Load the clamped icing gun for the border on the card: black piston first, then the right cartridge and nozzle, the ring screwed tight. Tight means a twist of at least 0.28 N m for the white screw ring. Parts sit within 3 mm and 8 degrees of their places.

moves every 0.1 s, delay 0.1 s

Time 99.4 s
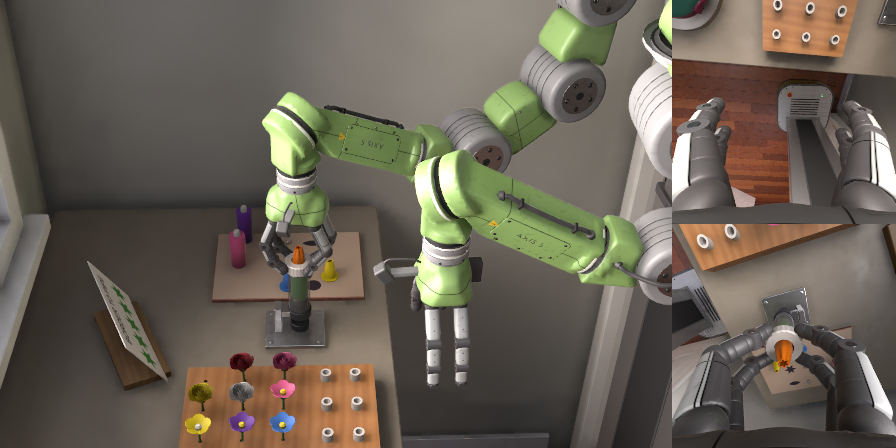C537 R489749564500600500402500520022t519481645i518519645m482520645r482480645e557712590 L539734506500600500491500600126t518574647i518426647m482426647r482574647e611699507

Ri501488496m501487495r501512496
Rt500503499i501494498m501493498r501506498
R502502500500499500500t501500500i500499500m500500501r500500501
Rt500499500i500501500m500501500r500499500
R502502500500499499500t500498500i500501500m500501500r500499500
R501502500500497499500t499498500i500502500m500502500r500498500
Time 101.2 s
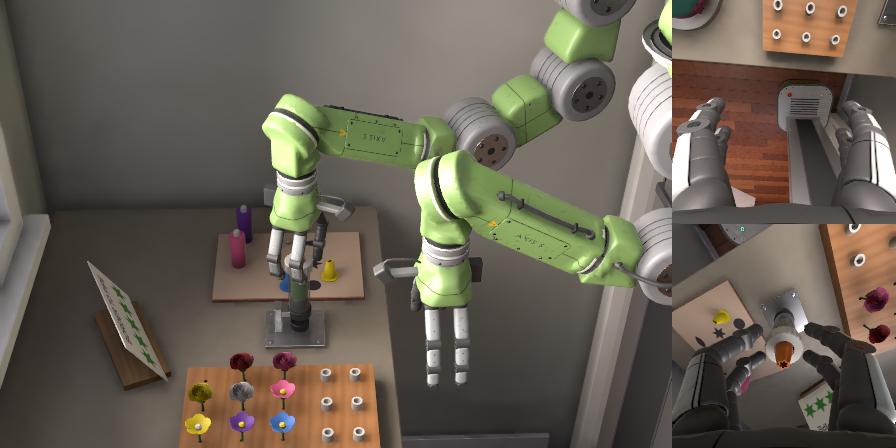C537 R489750564500600500482500402046t518469647i518531647m482531647r482469646e559706591 L539734506500600500491500600126t518574647i518426647m482426647r482574647e611698507

R501499501500449500500
R501499501500450500500
R501499500500449500500
R501499500500449500500
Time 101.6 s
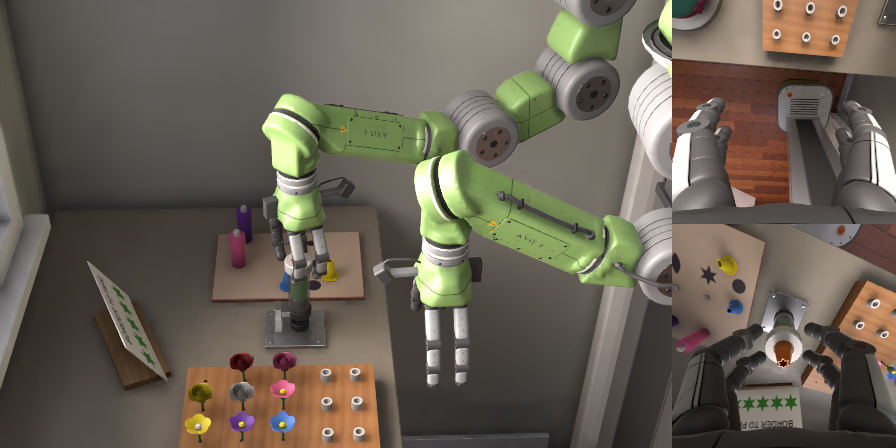C537 R489749564500600500548500412046t518469647i518531647m482531647r482469646e560703591 L539734506500600500491500600126t518574647i518426647m482426647r482574647e611698507

R501499500500450500500
R500499501500450500500
R501499500500449500500
R501499500500449500500
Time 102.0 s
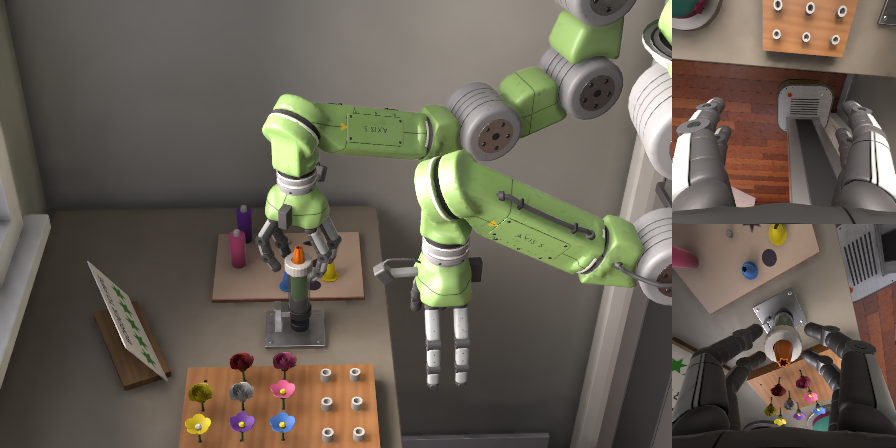C537 R489749564500600500595500470046t518469647i518531647m482531647r482469646e560700591 L539734506500600500491500600126t518574647i518426647m482426647r482574647e611698507

R501499501500449500500
R501499501499450500500
R501500501499450500500
R501500500500449500500
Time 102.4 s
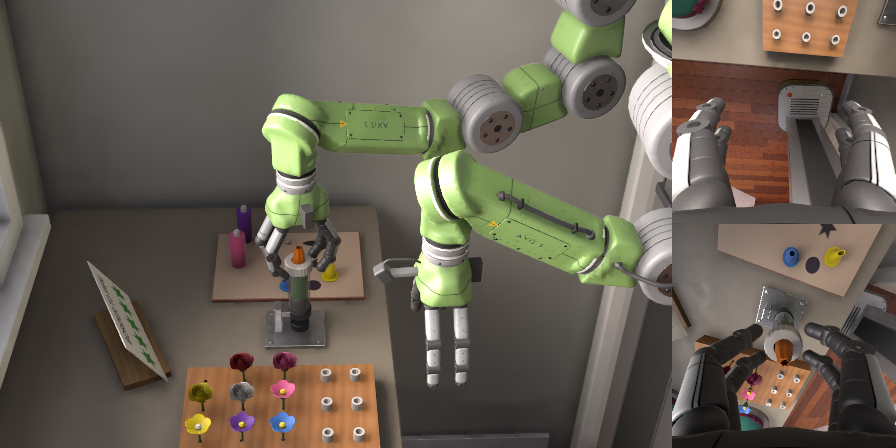C537 R489749564500600500589500545046t518469647i518531647m482531647r482469646e561697591 L539734506500600500491500600126t518574647i518426647m482426647r482574647e611698507

R501499500500449501500
R501499500500449501500
R501499501500450500500
R501499501500450500500
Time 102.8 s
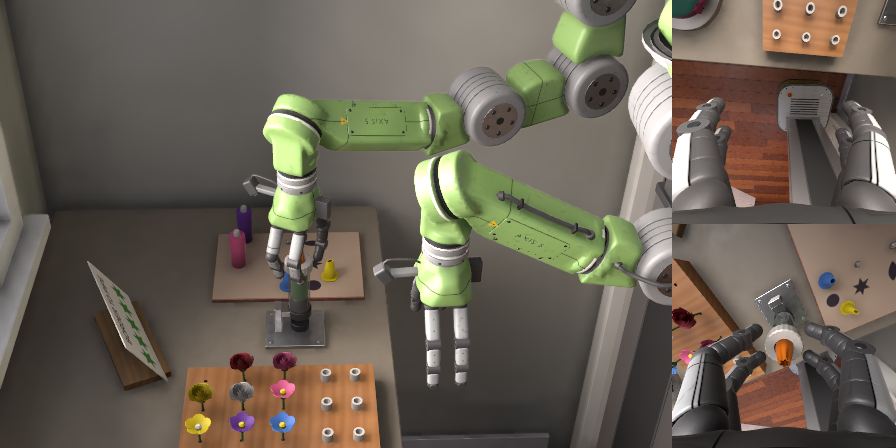C537 R489749564500600500532500595046t518469647i518531647m482531647r482469646e561694592 L539734506500600500491500600126t518574647i518426647m482426647r482574647e611698507

R501499500500449500500
R501499500500454500500
R501499500500463500500
R501499500500475500500
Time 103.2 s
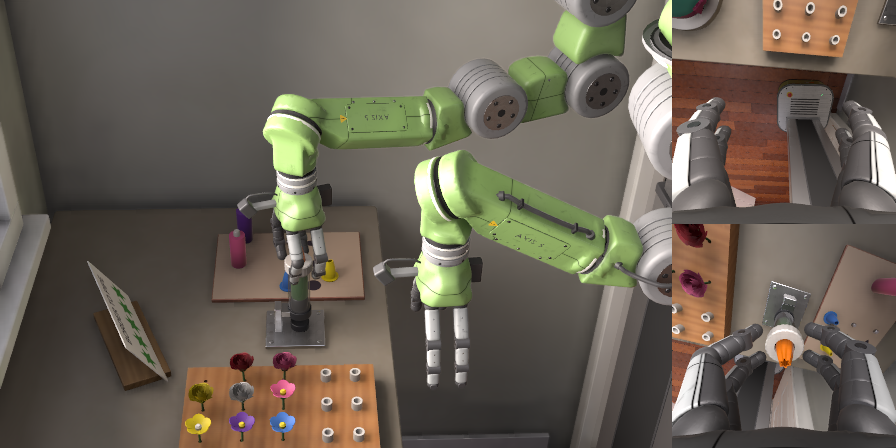C537 R489749564500600500459500591046t518469647i518531647m482531647r482469646e561690592 L539734506500600500491500600126t518574647i518426647m482426647r482574647e611698507

R501499500500489500500
R501499501
hold
hold
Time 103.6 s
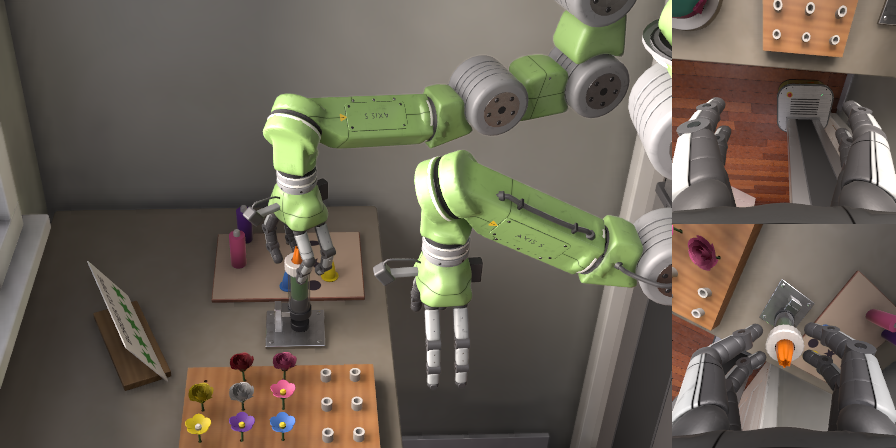C537 R489749564500600500440500580046t518469647i518531647m482531647r482469646e561689592 L539734506500600500491500600126t518574647i518426647m482426647r482574647e611698507

Rt500506500i500494500m500494500r500505500
Rt500510500i500490500r500510500
Rt500505500i500495500m500494500r500505500
Rt500505500i500495500m500494500r500505500
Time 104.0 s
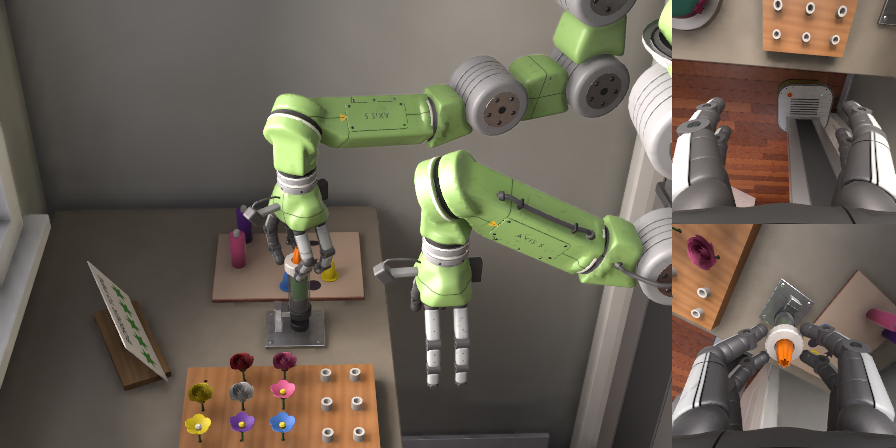C537 R489749565500600500440500580032t518476647i518524647m482526647r482476646e562689592 L539734506500600500491500600126t518574647i518426647m482426647r482574647e611698507

Rt500505498i500493498m500493498r500506498
Rt500511496i500484495m500485495r500515495
Rt500512496i500482494m500483494r500516495
Rt500513496i500481493m500483494r500517494
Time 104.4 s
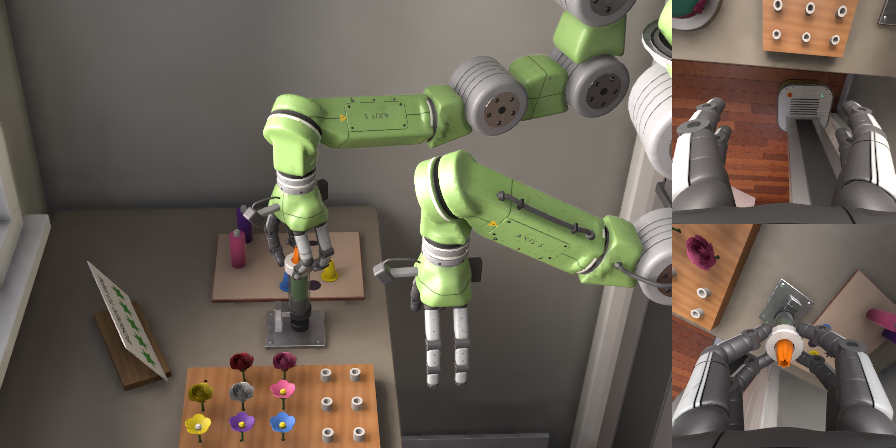C537 R489749565500600500440500580025t519480646i518521646m482520646r482481645e562689592 L539735506500600500491500600126t518574647i518426647m482426647r482574647e611698507

R501498500500507500500t500514495i500479492m500481493r500518493
R501499500500519500500t500512496i500481493m500484494r500516494
R501499500500532500500t499510496i500483494m500486495r500514495
R501499500500543500500t499509497i500485495m500488496r500512496
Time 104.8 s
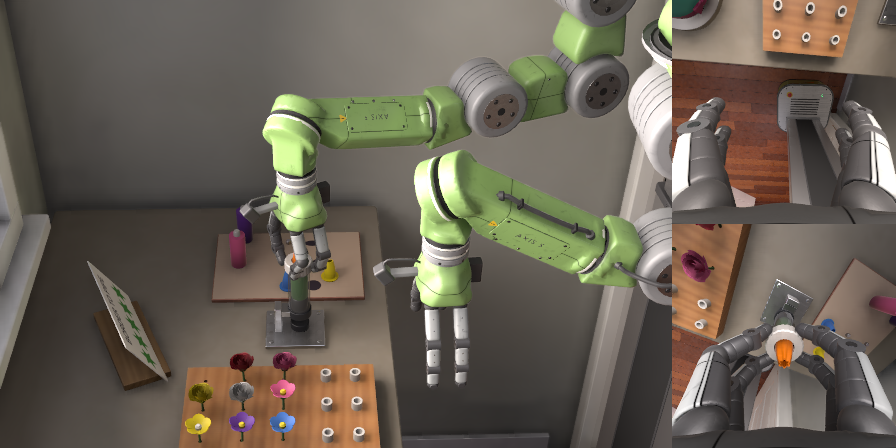C537 R489749565500600500457500590024t519481646i518520646m482519646r482481645e561690592 L539734506500600500491500600126t518574647i518426647m482426647r482574647e611698507

R501499500500549501500i500486495
R501499500500552501500t500510496i500484494m500487495r500513495
R501499500500552500500t500511496i500483494m500485495r500514495
R501499500500552500500
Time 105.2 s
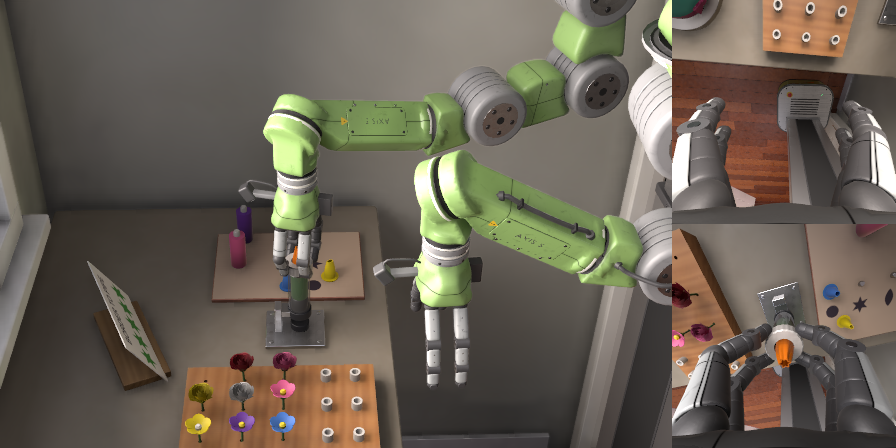C537 R489749564500600500530500596024t519480646i518520646m482519646r482481645e561694592 L539734506500600500491500600126t518574647i518426647m482426647r482574647e611698507

R501499500500552500500m500486495
R501499500500552500500i500484494
R501499501500551500500m500487495r500513495
R501499501500551500500
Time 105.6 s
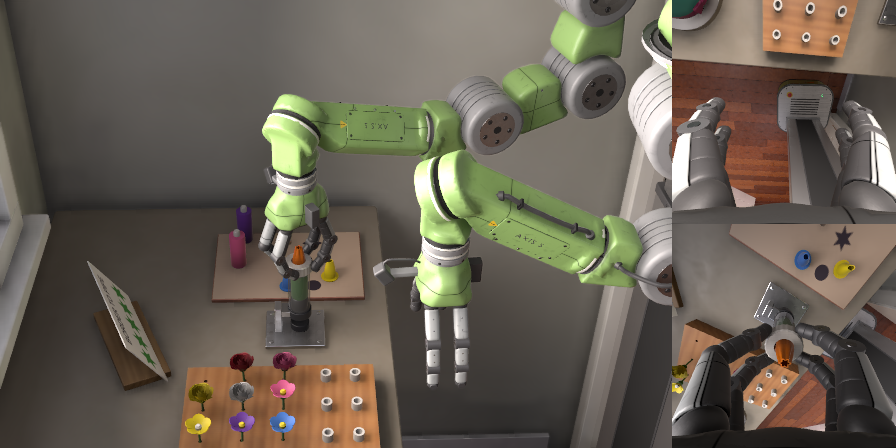C537 R489749564500600500589500547024t519480646i518520646m482519646r482481645e561698591 L539734506500600500491500600126t518574647i518426647m482426647r482574647e611698507

R501499500500552500500t499510496
R502499500500552500500
R502499501500552500500
R502499500500552500500t500512496i500484494m500486495r500515495
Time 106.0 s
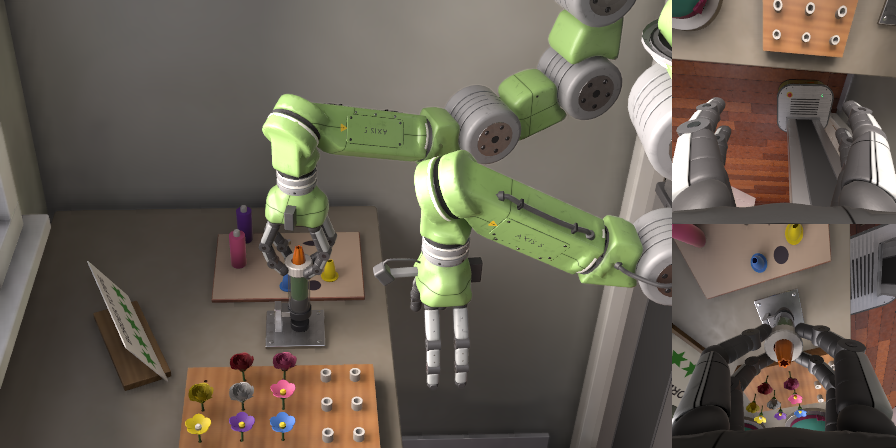C537 R489749564500600500595500470024t518479646i518520646m482519646r482481645e560702591 L539735506500600500491500600126t518574647i518426647m482426647r482574647e611698507

R502499500500551500500t500514495i500482493m500484494r500518493
R502499501500551500500i500481493
R502499500500552500500
R502499500500552500500t500513495i500482493
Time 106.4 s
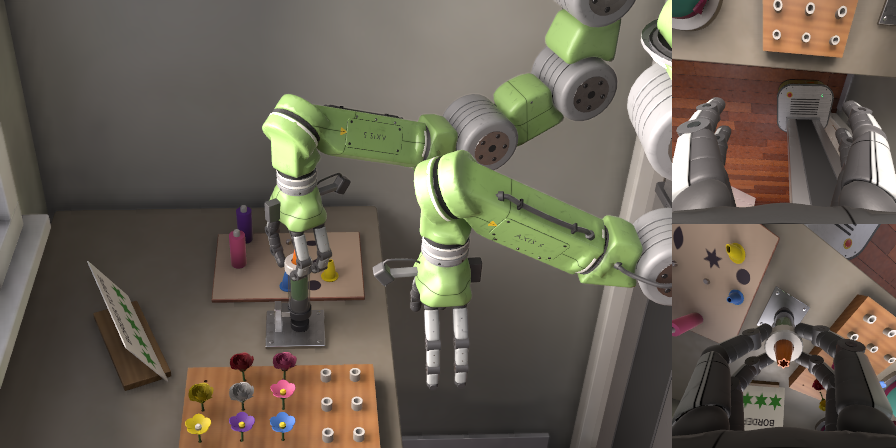C537 R489750564500600500546500411024t519480646i518520646m482519645r482481645e560706591 L538735506500600500491500600126t518574647i518426647m482426647r482574647e611698507

R502499500499551500500t500512496i500483494m500486495r500516494
R502499500499552500500
R502499500500552499500
R502499500500551499500
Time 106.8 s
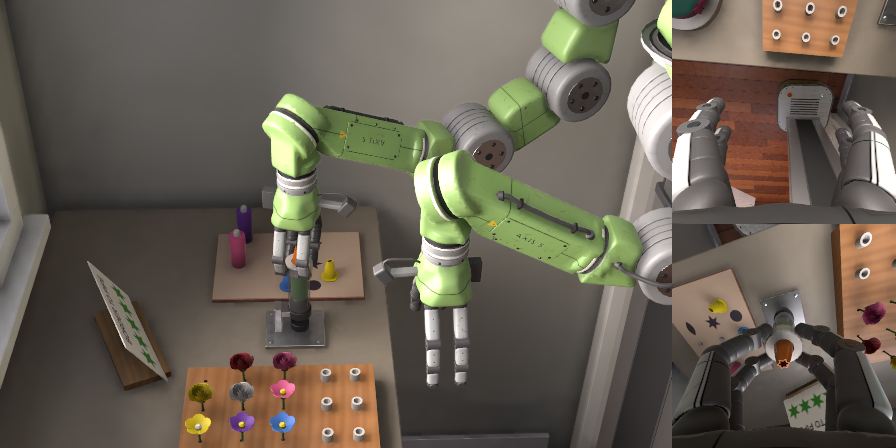C537 R489750565500600500470500405024t519480646i518520646m482519646r482481645e559709591 L539734506500600500491500600126t518574647i518426647m482426647r482574647e611698507

R502499500500551500500t499510496i500484494m500487495r500514495
R502499500500552500500i500485495m500488496
R502499500500552500500t499510497i501486495m501489496r501513496
R502499500500551500500i501485495m501488496
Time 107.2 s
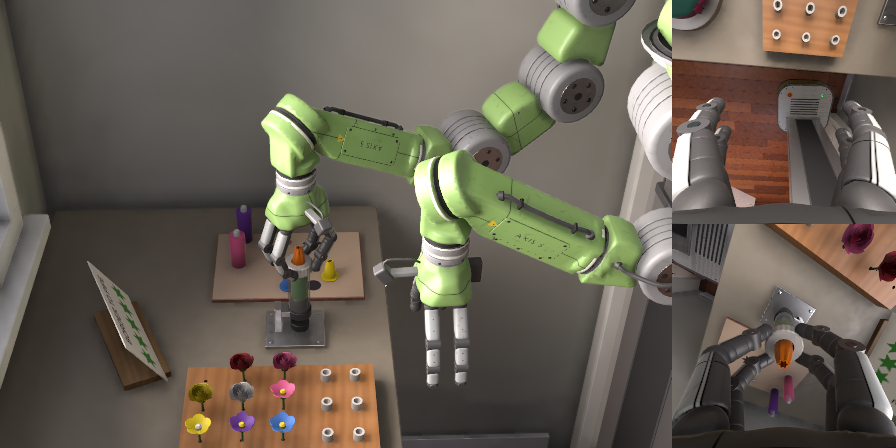C537 R489750565500600500411500454024t519480646i518520646m482519646r482481645e557712590 L539734506500600500491500600126t518574647i518426647m482426647r482574647e611698507

R502499499500546500500
R501499499500538500500
R501499500500526500500t500508497i501486495m501489496r501511496
Ri501488496m501491497r501509497
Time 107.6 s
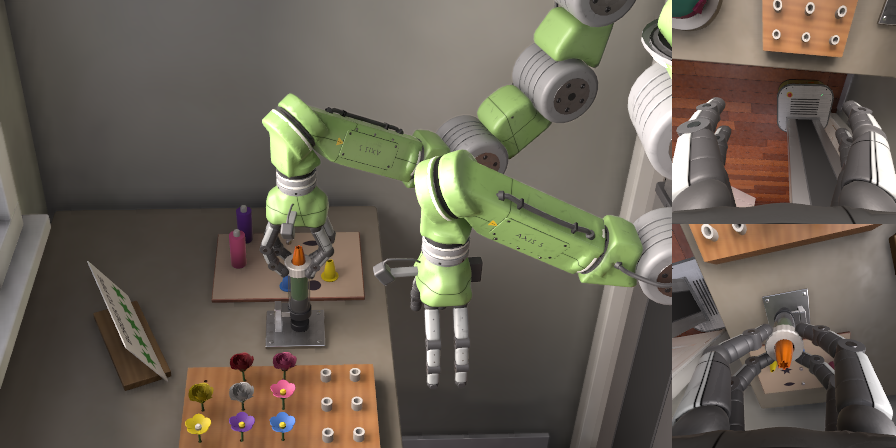C537 R489750565500600500401500516024t518480646i518520646m482520646r482481645e557715590 L539734506500600500491500600126t518574647i518426647m482426647r482574647e611698507

R501499500500502501500t500505498i501491497m501494498r501506498
Rt500504499i501493498m501496499r501504499
R501499500500500500500t500505498r501505498
Rt500503499i500496499m500497499r500503499
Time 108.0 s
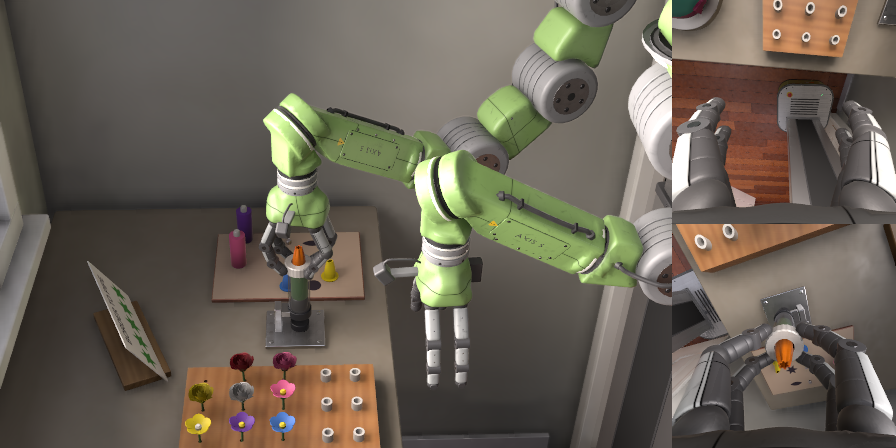C537 R489750565500600500402500521026t519480646i518521646m482521646r482481646e557715590 L539734506500600500491500600126t518574647i518426647m482426647r482574647e611698507

R501499500500499500500t500501500i500499500m500499500r500501500
Rt500499500i500501500m500501500r500499500
R501499500500499500500t500498500i500501500m500501500r500499500e501496500 Le499501500
R501499500500497500500t500498500i500502500m500502500r500498500
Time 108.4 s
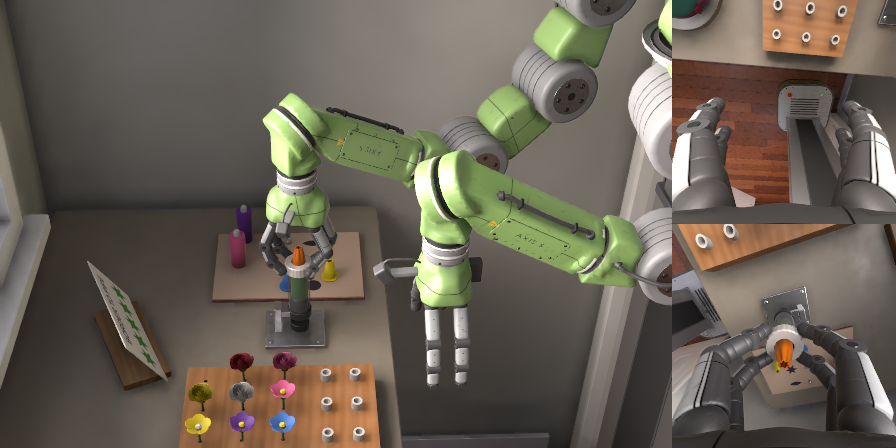C537 R489750565500600500402500520028t519478646i518523647m482522646r482479646e557715590 L539735506500600500491500600126t518574647i518426647m482426647r482574647e611698507

R501500499500494500500t500497500i500502500m500503500r500497500
R501500499500486500500t500493500i500508500m500509500r500491500
R501499500500476500500t500493500i500507500m500511500
R501499501500465500500
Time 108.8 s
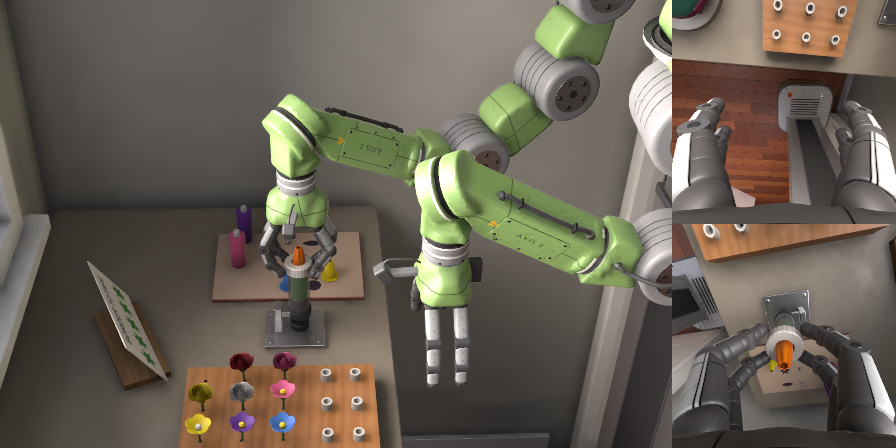C537 R489750564500600500400500504039t519473646i518528647m482527646r482474646e557714590 L539734506500600500491500600126t518574647i518426647m482426647r482574647e611699507

R501499501500455500500m500503500r500497501
R501499501500449500500m500499500
R502499501500446500500
R501499500500446500500
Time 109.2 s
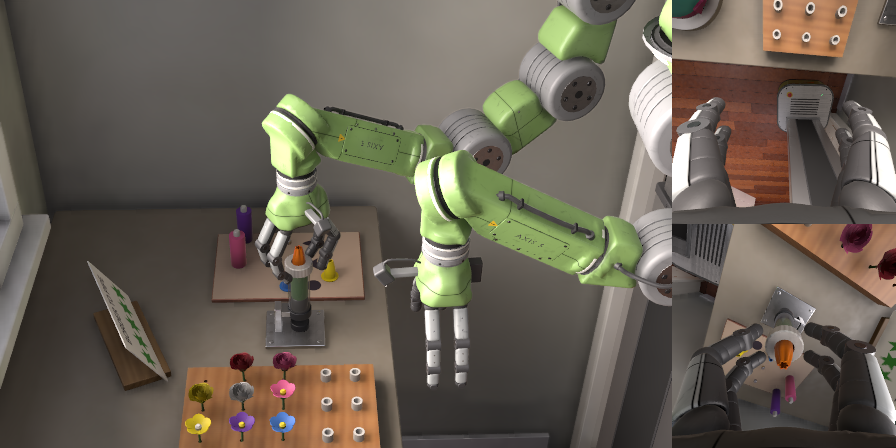C537 R489750565500600500421500439045t519469646i518531647m482531646r482469647e558712590 L539735506500600500491500600126t518574647i518426647m482426647r482574647e611699507

R501500500500446500500
R501499500500446500500
R501499501500446500500
R501499501500451500500
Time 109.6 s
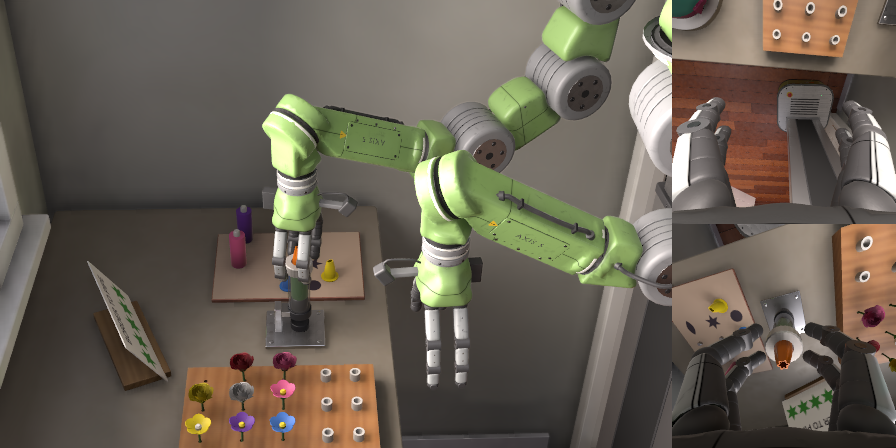C537 R489749564500600500491500400045t519469646i518531647m482531646r482469647e559709591 L539735506500600500491500600126t518574647i518426647m482426647r482574647e611699507

R501500501500461500500
R501499500500474500500
R501499500500488500500
hold
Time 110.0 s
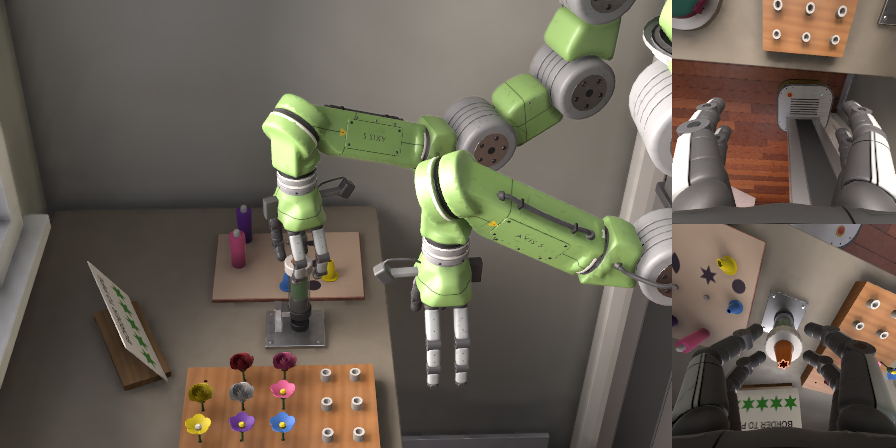C537 R489749565500600500541500409045t519469646i518531647m482531646r482469647e559707591 L539734506500600500491500600126t518574647i518426647m482426647r482574647e611699507

hold
Rt500502500i500497500m500498500r500503500
Rt500508500i500491500m500492500r500506500
Rt500505500i500495500m500490500
Rt500505500i500495500m500496500r500506500
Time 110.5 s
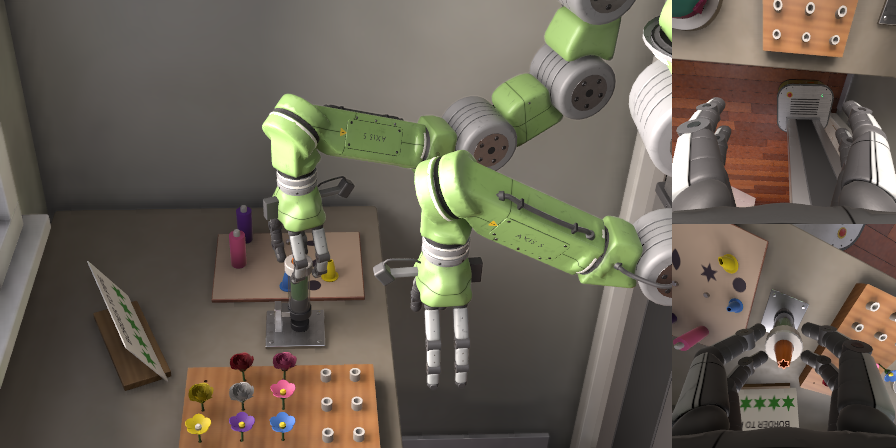C537 R489749565500600500542500409035t519474646i518526647m482526646r482473647e559706591 L539734506500600500491500600126t518574647i518426647m482426647r482574647e611699507

Rt500504500i500496500m500496500r500506500
Rt500506498i500491497m500493498r500509497
Rt500514495i500479492m500480493r500520492
Rt500515494i500478491m500477491r500522491
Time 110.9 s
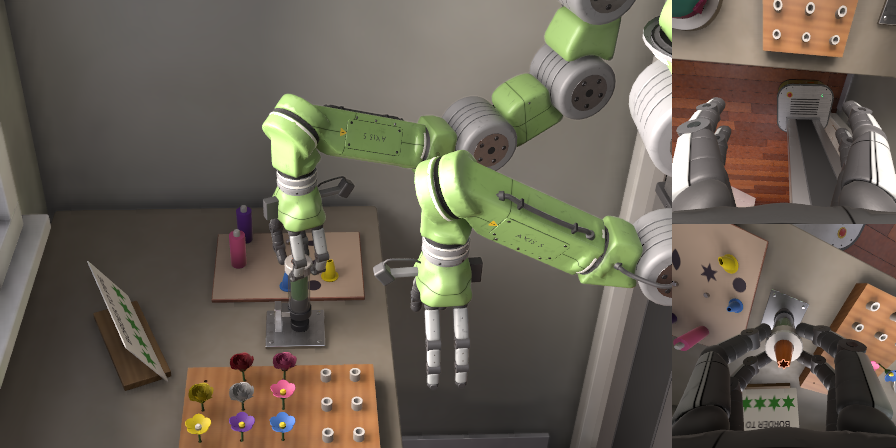C537 R489750565500600500542500409025t519479646i518520646m482521646r482479646e559707591 L539735506500600500491500600126t518574647i518426647m482426647r482574647e611699507

R501499500500502500500i500480493
R501499501500513500500t499511496i500482493m500480492
R501499501500527500500i500484494m500482493r500519493
R501499501500541500500t499510497m500482494r500518494
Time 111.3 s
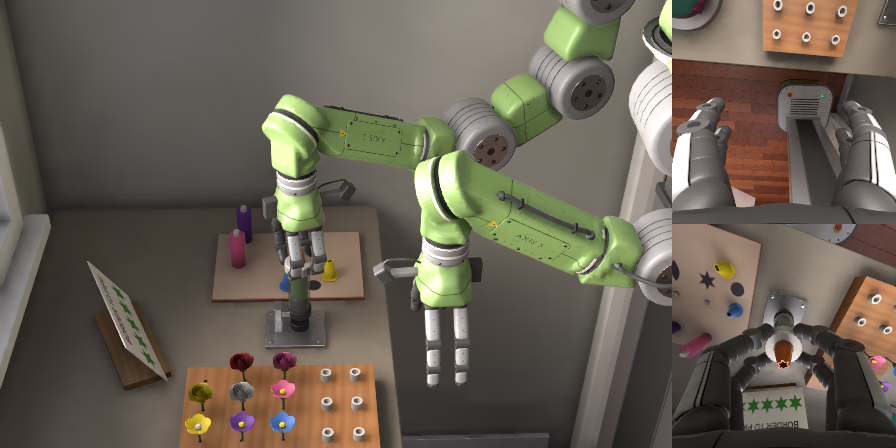C537 R489750564500600500529500404022t519481645i518519645m482520646r482479646e559707591 L539734506500600500491500600126t518574647i518426647m482426647r482574647e611699507

R501499501500550500500t500511496i500483493m500480492r500520492
R501499501500553500500t500513495i500481492m500478491r500522491
R501499501500554500500i500480492m500477491r500523491
R501499501500554500500m500478491r500522491e499504500
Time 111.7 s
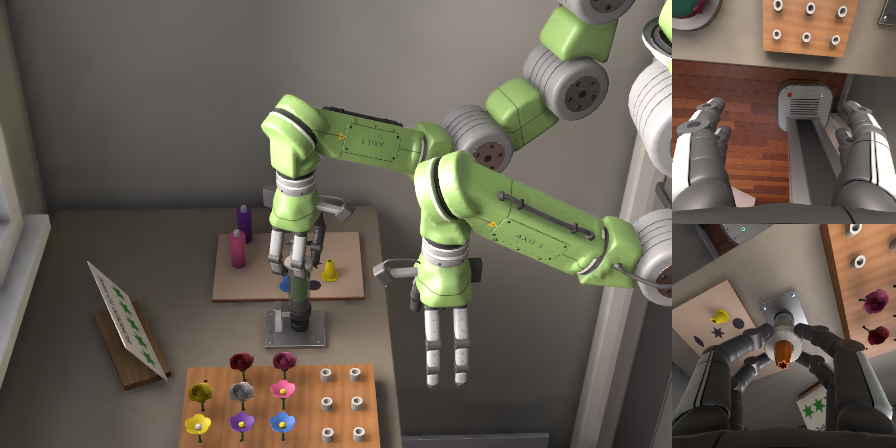C537 R489750564501600500456500410021t519481645i518519645m482520646r482479646e558710590 L539735506500600500491500600126t518574647i518426647m482426647r482574647e611699507

R501499501500553500500t499512496i500481493m500479492r500520493e500500500
R502499501500545500500
R502499501500534500500t499511496i500482493m500480492
R502499501500519500500t499510496i500483494m500481493r500518493
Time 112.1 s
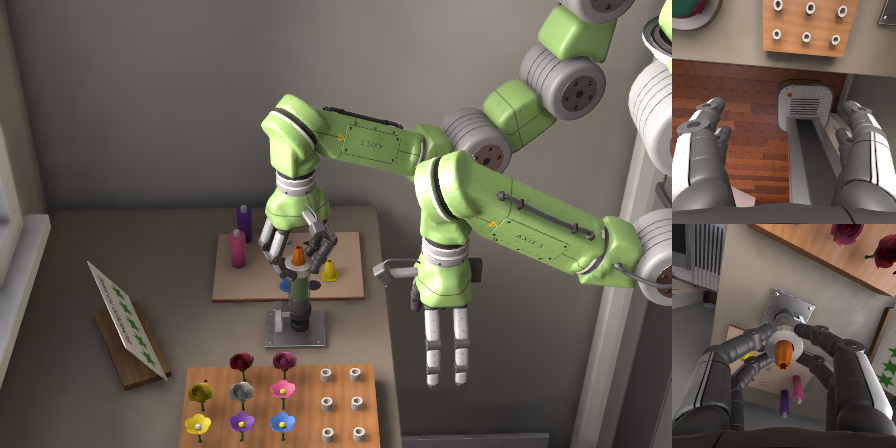C537 R489750564500600500407500462021t519482645i518519646m482520646r482480646e558711590 L539735506500600500491500600126t518574647i518426647m482426647r482574647e611699507

Rt499508497i500485495m500483494r500516495
Rt499507497i500486495m500484494r500514495
Ri500487495m500485494
R502499501500502500500e501496500 Le499501500
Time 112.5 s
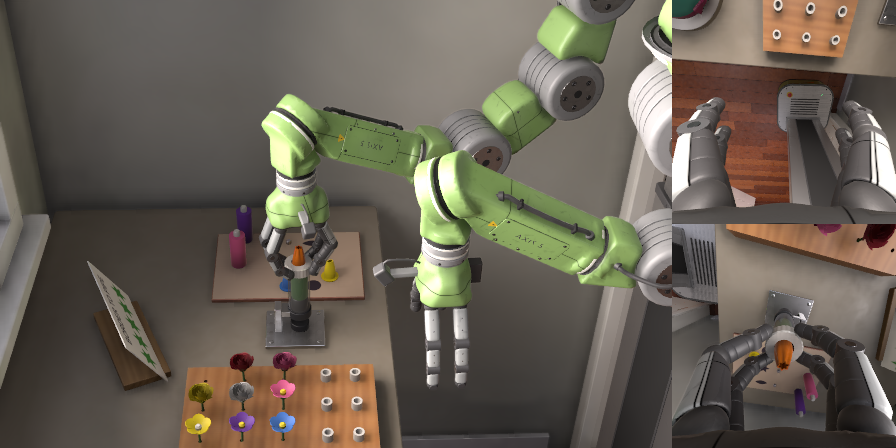C537 R489750564500600500404500473022t519481645i518519646m482521646r482480646e558712590 L539735506500600500491500600126t518574647i518426647m482426647r482574647e611699507

R502499501500512500500t500508497i500486495m500483494r500515495
R502499501500524500500t500509497i500484494m500481493r500516494
R502499501500537500500t500510497i500483494r500517494
R502499501500545500500
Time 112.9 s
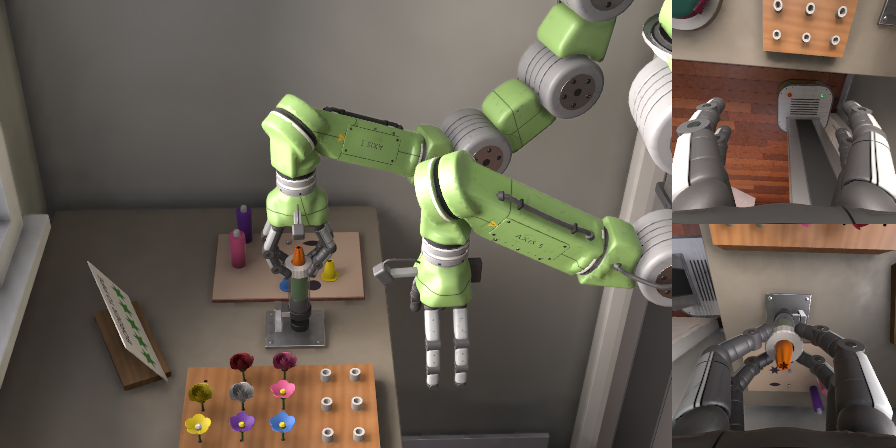C537 R489750564500600500400500499022t519481645i518519646m482521646r482480646e558712590 L538735506500600500491500600126t518574647i518426647m482426647r482574647e611699507

R502499501500541500500i500484494
R502499501500532500500t499508497i500485495m500483494r500515495
R502499501500518500500t499507497i500487495m500485494r500513495
Rt499506498i500488496m500486495r500512496
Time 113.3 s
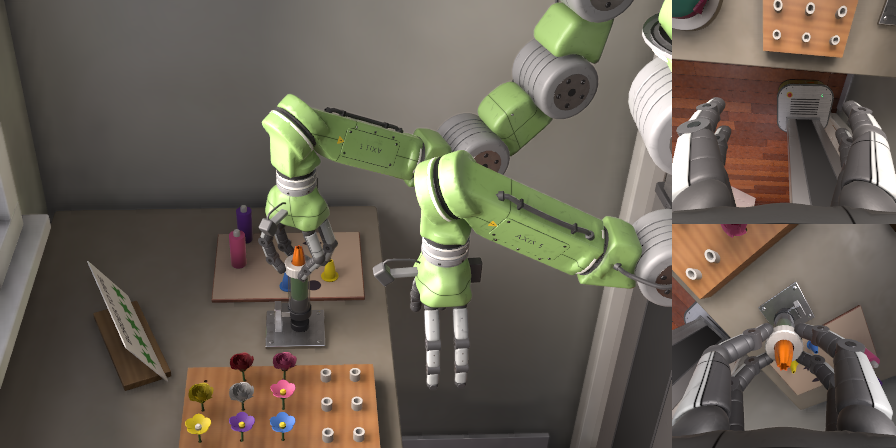C537 R489750564500600500414500551022t519481646i518519646m482521646r482480646e557714590 L539735506500600500491500600126t518574647i518426647m482426647r482574647e611699507

hold
Rt499507497i500487495m500484494r500513495
Rt500506498i500490497m500488496r500510497
Rt500502499i500497499m500496499r500504499
R502499501500498500500t500499500i500501500m500501500r500499500
Rt500499500i500501500m500501500r500499500
R502499501500498500500t500498500i500501500m500501500r500498500
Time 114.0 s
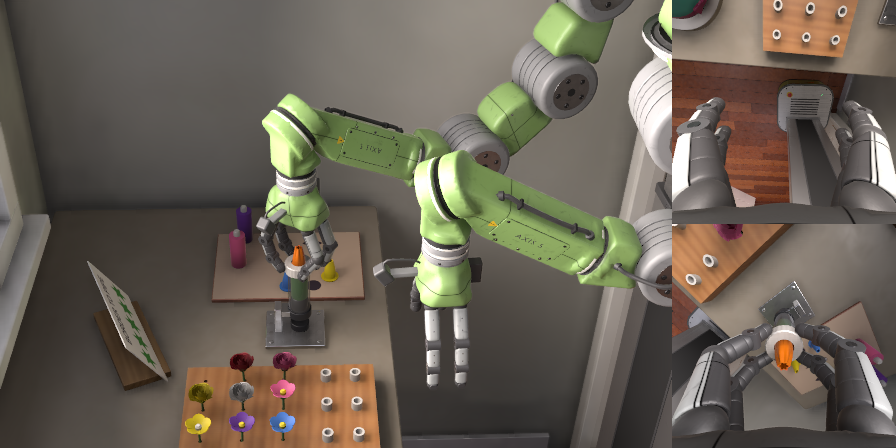C537 R489750564500600500415500552025t519480646i518521646m482522646r482479646e557714590 L539735506500600500491500600126t518574647i518426647m482426647r482574647e611699507

R502500501500495500500t500498500i500502500m500502500r500498500
R502500501500490500500t500494500i500506500m500506500r500495500
R501499501500481500500t499492501i500509500m500508500r500493500
R501499501500471500500i500510500m500506500r500494500
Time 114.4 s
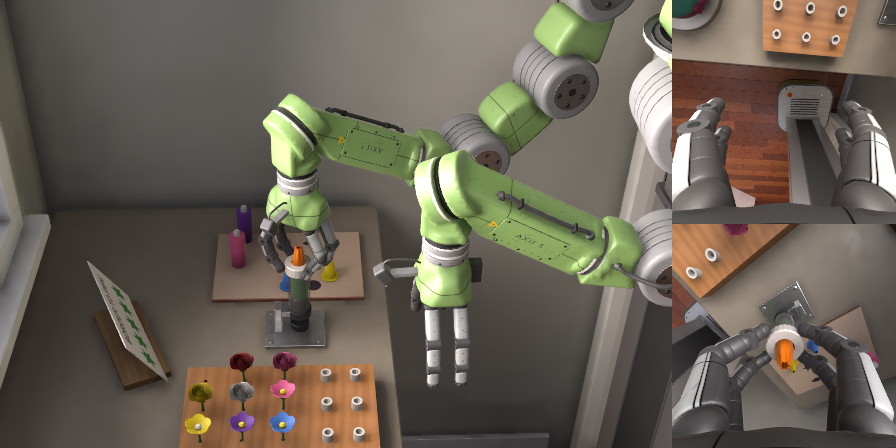C537 R489750565500600500411500546032t519476646i518524646m482525646r482476646e557714590 L539735506500600500491500600126t518574647i518426647m482426647r482574647e611699507

R501499500500460500500i500505500r500496500
R501500500500451500500t500498500i500501500
R501499500500447500500
R501499500500446500500
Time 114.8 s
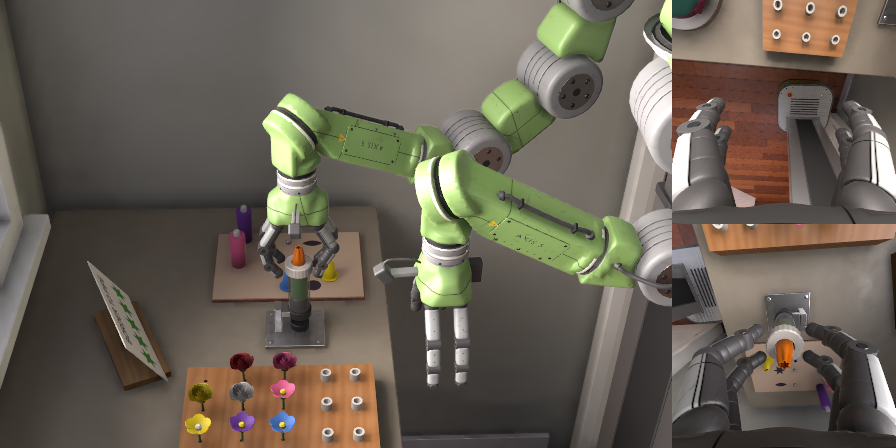C537 R489750565500600500401500489046t518470647i518532646m482531646r482470647e558712590 L539735506500600500491500600126t518574647i518426647m482426647r482574647e611699507

R501499500500446500500
R501499501500446500500
R501499501500446500500
R501499500500447500500
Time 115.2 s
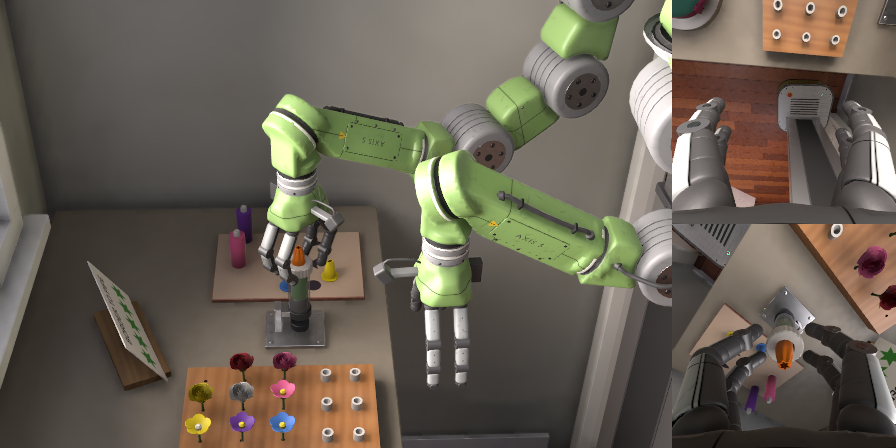C537 R489750565500600500440500420046t518469647i518531646m482531646r482469647e558709591 L539734506500600500491500600126t518574647i518426647m482426647r482574647e611699507

R500499500500447500500
R501499501500448500500
R501499500500455500500
R501499500500466500500
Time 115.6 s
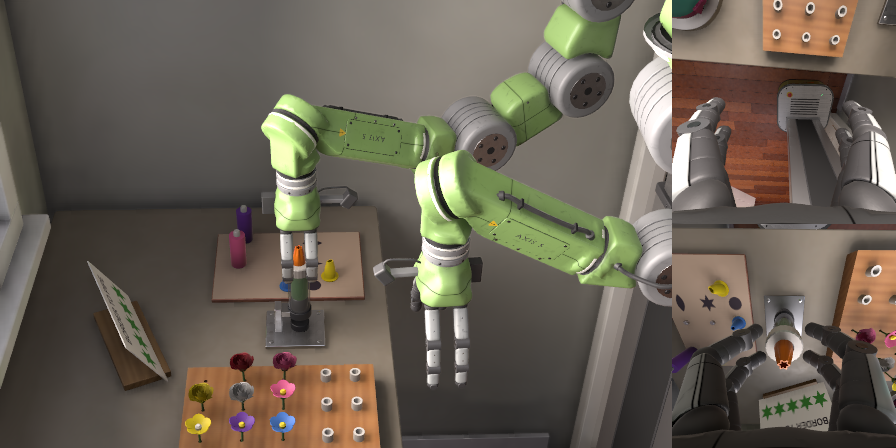C537 R489750565500600500517500401046t518469647i518531646m482531646r482469647e559706591 L539735506500600500491500600126t518574647i518426647m482426647r482574647e611699507

R501500500500482500500
R501499501500494501500
hold
hold
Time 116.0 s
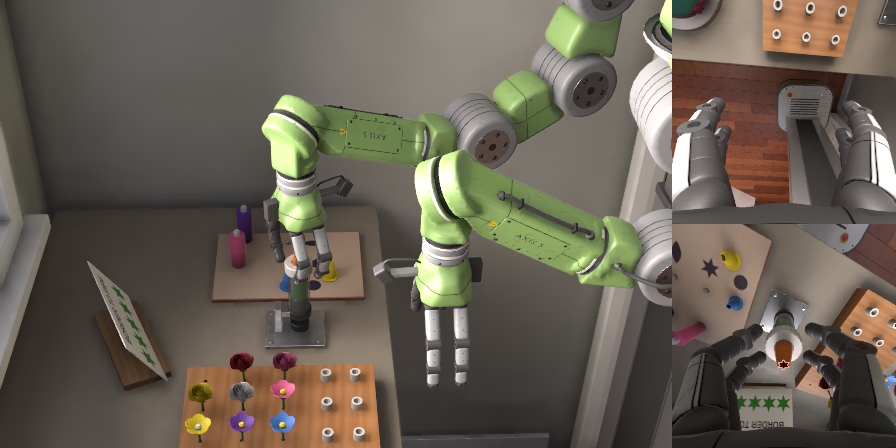C537 R489750565500600500547500412046t518469647i518531646m482531646r482469647e559705591 L539735506500600500491500600126t518574647i518426647m482426647r482574647e611699507

R501500500t500503500i500498500m500498500r500503500
Rt500508500i500492500m500492500r500508500
Rt500502500i500497500m500497500r500503500
Rt500510497i500485496m500485496r500515496
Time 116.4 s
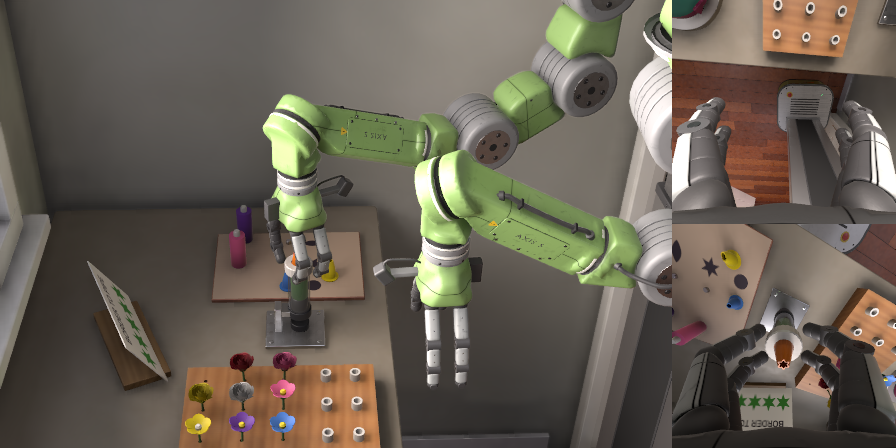C537 R489750565500600500547500412037t518474647i518527646m482527646r482474647e560705591 L539734506500600500491500600126t518574647i518426647m482426647r482574647e611699507

Rt500504500i500497500m500497500r500504500
Rt500503501i500497501m500497501r500499501
Rt500502500i500496500m500494499r500506499
Rt500512496i500482494m500481493r500520493
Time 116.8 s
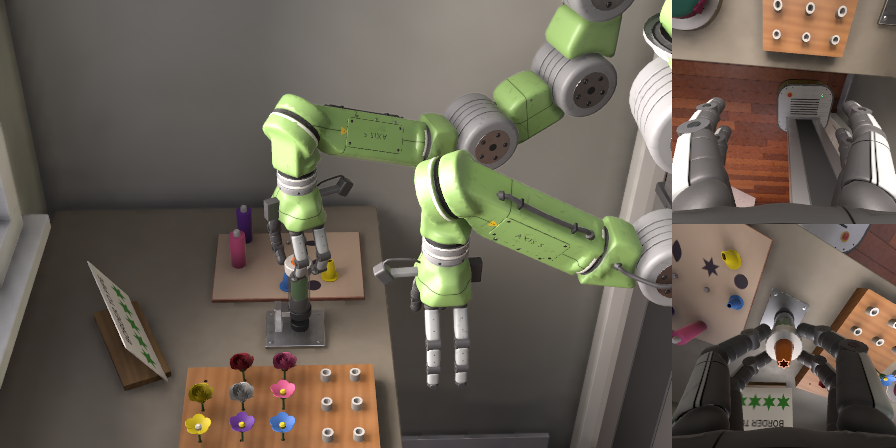C537 R489749565500600500547501412028t518478647i518522646m482522646r482477646e560705591 L539734506500600500491500600126t518574647i518426647m482426647r482574647e611699507

R501500501500502500500t500515494i500479492m500477491r500525490
R501500501500511500500t500512495i500482493m500480492r500521491
R501499500499522500500t500510496i500485494m500483494r500518493
R501499500499532500500t500508497i500486495m500484494r500516494
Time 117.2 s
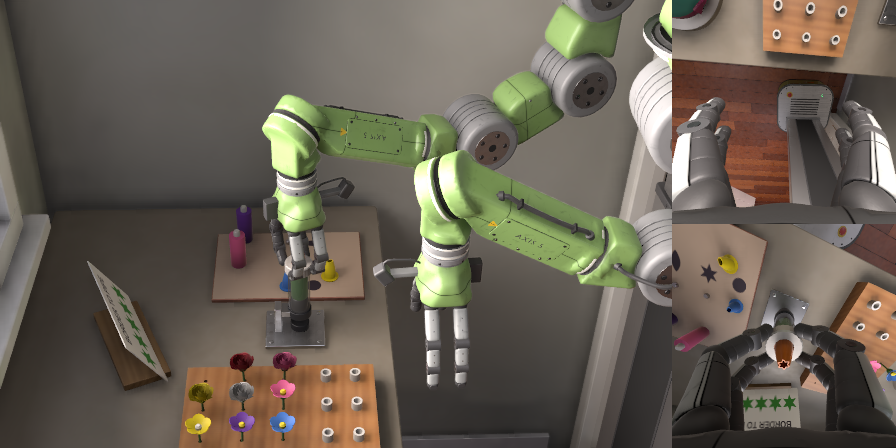C537 R489750565500600500537500407022t519481645i518519645m482520645r482480645e559706591 L539735506500600500491500600126t518574647i518426647m482426647r482574647e611699507

R501499501500539500500t500507497i500487495m500485494
R501499501500543500500t499508497m500484494
R501500500500542500500t499510496i500484494m500482493r500519493
R501499501500535500500t499513495i500480492m500478491r500522491
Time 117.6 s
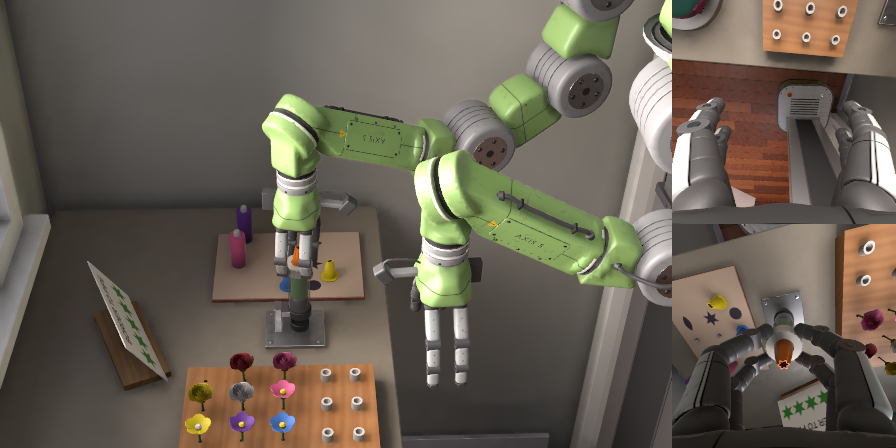C537 R489750565500600500478500402022t519481645i518519645m482520645r482480645e559708591 L539735506500600500491500600126t518574647i518426647m482426647r482574647e611699507

R501499501500527500500t500514494i500479491m500476490r500524489
R501499501500515500500
R501499501500505500500t500508497i500487495m500484494r500516494
Ri500485495m500483494r500517494
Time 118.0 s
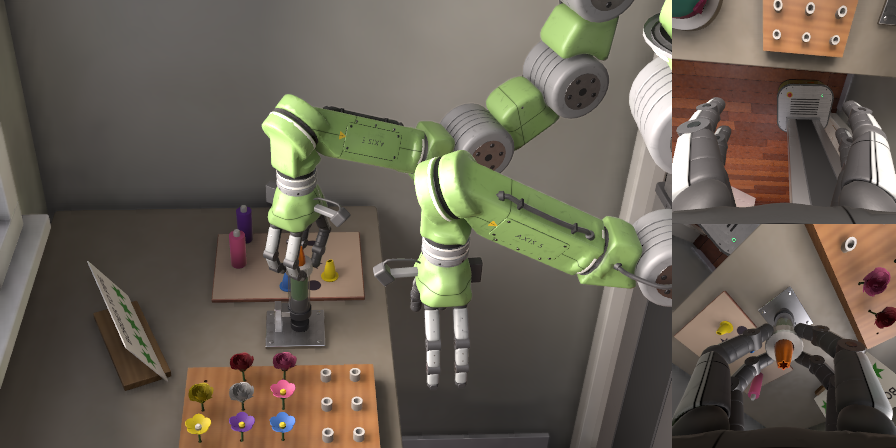C537 R489750565500600500447500415022t519482645i518519645m482520645r482481645e558710591 L539735506500600500491500600126t518574647i518426647m482426647r482574647e611699507

Ri500486495m500484494r500516494
R502499500500502500500t499509496i500484494m500482493r500518493
R502499500500513500500t499508497i500486495m500483494r500517494
R501499501500525500500t499509497i500485495m500482493r500518493
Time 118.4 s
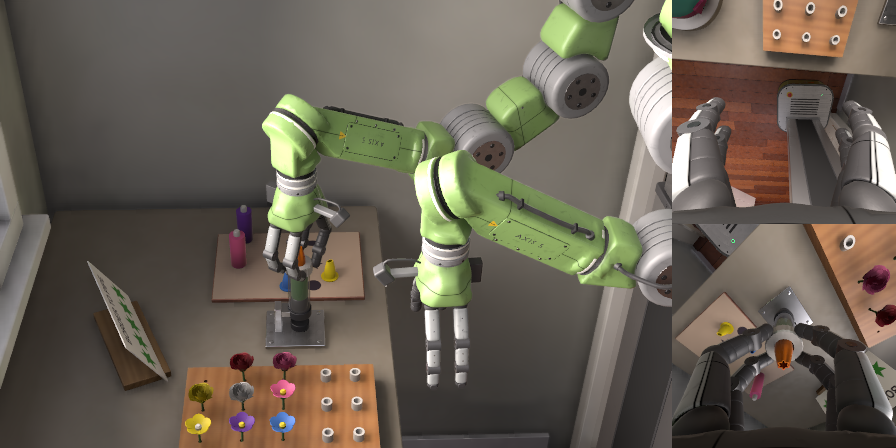C537 R489750565500600500444500417022t519481645i518519645m482520645r482480645e558710591 L539735506500600500491500600126t518574647i518426647m482426647r482574647e611699507

R501499501500537500500t500512496i500481493m500478491r500522491
R502499501500545500500t500514494i500478491m500476489r500524489
R501500501500541500500t500514494i500477491m500475489r500525489e499501500
R501499501500532500500t499513495i500479492m500477490r500523490
